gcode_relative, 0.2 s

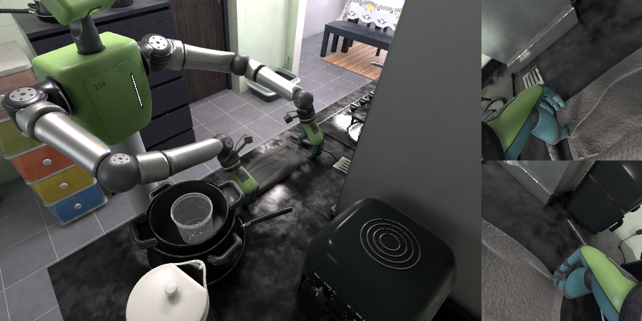R 557 92 882, 0 0 -100, 98 -19 0, 0, tips 16 35 124, 22 49 125, 7 49 126, -13 47 122, -28 49 110. L 606 431 881, -25 4 -97, -95 17 25, 38, tips 15 -22 124, 21 -75 125, 4 -75 125, -13 -72 122, -28 -74 109. Camera 917 -414 1659, -44 58 -69, 81 59 -3

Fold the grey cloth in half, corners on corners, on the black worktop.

T1 G91 G1 X0.0 Y0.0 Z0.0 A0.0 B0.0 C0.0 S0.1
T2 G91 G1 X-2.4 Y0.5 Z1.0 A-0.1 B-0.3 C0.0 S51.1
T2 M100 (thumb) 0.0 4.5 0.9
T2 M100 (index) 0.1 -2.8 0.0
T2 M100 (middle) 0.0 -2.9 0.1
T2 M100 (ring) 0.0 -2.7 0.0
T2 M100 (little) 0.0 -2.6 0.0
